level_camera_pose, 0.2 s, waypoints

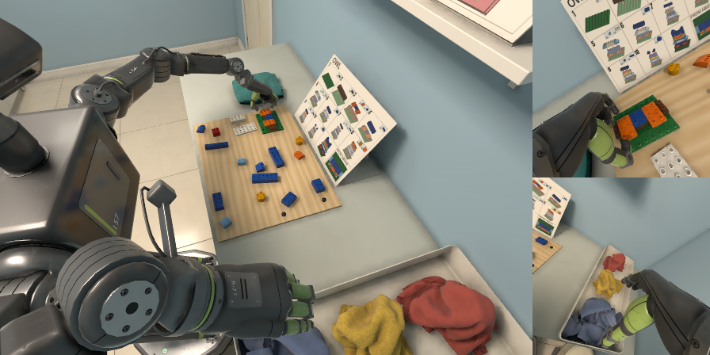R -21 406 86, 0 100 0, 99 0 16, 96, tips 15 -12 123, 21 106 124, 4 106 125, -13 107 122, -28 104 102. L -29 762 937, 5 98 -19, -97 0 -25, 34, tips 15 -13 111, 15 -81 111, 6 -43 74, -10 -40 66, -21 -40 59. Base. Camera 820, -2 80 60, 100 3 0
R495601272500600500599500516096t500500500i500500500m500500500r500500500l500500500 L493690484505598481403500475034t500500500i500500500m500500500r500500500l500500500 B500500500

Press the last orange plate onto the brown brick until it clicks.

L493690484505598481403500475041t500506509i500491512m500499500
